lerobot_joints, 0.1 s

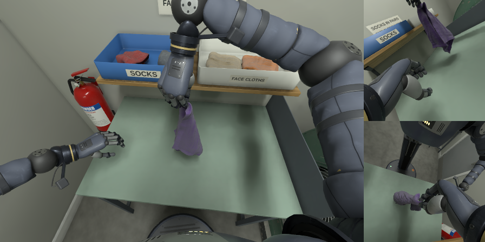R joints 95 24 -76 97 116 -99 -70, 434 -45 1185, 25 -14 -96, -81 51 -29, 0, tips 16 39 124, 21 52 126, 5 48 125, -13 47 122, -27 48 109. L joints 22 76 -57 110 -23 22 78, 435 230 941, 25 -43 -87, -45 74 -50, 41, tips 15 -19 125, 21 -75 125, 4 -75 125, -12 -75 122, -27 -77 109. Torso joints 783. Base. Head -6 52. Camera 125 -7 1488, 62 -6 -78, -10 -100 0
{"right_j1.pos": 95.1, "right_j2.pos": 23.6, "right_j3.pos": -75.7, "right_j4.pos": 96.5, "right_j5.pos": 116.2, "right_j6.pos": -98.7, "right_j7.pos": -69.9, "right_grip.pos": 0, "right_thumb_x.pos": 16.0, "right_thumb_y.pos": 39.4, "right_thumb_z.pos": 124.5, "right_index_x.pos": 21.4, "right_index_y.pos": 52.4, "right_index_z.pos": 126.2, "right_middle_x.pos": 4.7, "right_middle_y.pos": 48.5, "right_middle_z.pos": 125.3, "right_ring_x.pos": -12.6, "right_ring_y.pos": 47.0, "right_ring_z.pos": 121.7, "right_little_x.pos": -27.2, "right_little_y.pos": 48.5, "right_little_z.pos": 109.5, "left_j1.pos": 22.4, "left_j2.pos": 76.4, "left_j3.pos": -56.8, "left_j4.pos": 110.0, "left_j5.pos": -23.5, "left_j6.pos": 22.0, "left_j7.pos": 77.9, "left_grip.pos": 42, "left_thumb_x.pos": 14.9, "left_thumb_y.pos": -19.0, "left_thumb_z.pos": 124.7, "left_index_x.pos": 21.1, "left_index_y.pos": -74.7, "left_index_z.pos": 125.1, "left_middle_x.pos": 4.0, "left_middle_y.pos": -74.6, "left_middle_z.pos": 125.2, "left_ring_x.pos": -12.4, "left_ring_y.pos": -75.0, "left_ring_z.pos": 121.6, "left_little_x.pos": -27.4, "left_little_y.pos": -77.0, "left_little_z.pos": 108.9, "t1.pos": 783.2, "forward.pos": 0.0, "left.pos": 0.0, "turn_left.pos": 0.0, "pan.pos": -5.6, "tilt.pos": 51.6}

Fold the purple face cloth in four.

{"right_j1.pos": 95.0, "right_j2.pos": 22.3, "right_j3.pos": -75.3, "right_j4.pos": 96.3, "right_j5.pos": 115.7, "right_j6.pos": -102.1, "right_j7.pos": -77.1, "right_grip.pos": 0, "right_thumb_x.pos": 20.6, "right_thumb_y.pos": 76.9, "right_thumb_z.pos": 103.6, "right_index_x.pos": 18.8, "right_index_y.pos": 29.3, "right_index_z.pos": 114.9, "right_middle_x.pos": 5.0, "right_middle_y.pos": 37.7, "right_middle_z.pos": 119.0, "right_ring_x.pos": -12.6, "right_ring_y.pos": 47.4, "right_ring_z.pos": 121.7, "right_little_x.pos": -27.2, "right_little_y.pos": 48.5, "right_little_z.pos": 109.5, "left_j1.pos": 22.4, "left_j2.pos": 76.4, "left_j3.pos": -56.8, "left_j4.pos": 110.0, "left_j5.pos": -23.5, "left_j6.pos": 22.0, "left_j7.pos": 77.9, "left_grip.pos": 43, "left_thumb_x.pos": 15.0, "left_thumb_y.pos": -19.0, "left_thumb_z.pos": 124.7, "left_index_x.pos": 21.2, "left_index_y.pos": -75.1, "left_index_z.pos": 125.0, "left_middle_x.pos": 4.4, "left_middle_y.pos": -75.2, "left_middle_z.pos": 125.2, "left_ring_x.pos": -12.4, "left_ring_y.pos": -75.1, "left_ring_z.pos": 121.5, "left_little_x.pos": -27.4, "left_little_y.pos": -77.4, "left_little_z.pos": 108.8, "t1.pos": 783.2, "forward.pos": -0.1, "left.pos": 0.0, "turn_left.pos": 0.0, "pan.pos": -5.8, "tilt.pos": 51.5}
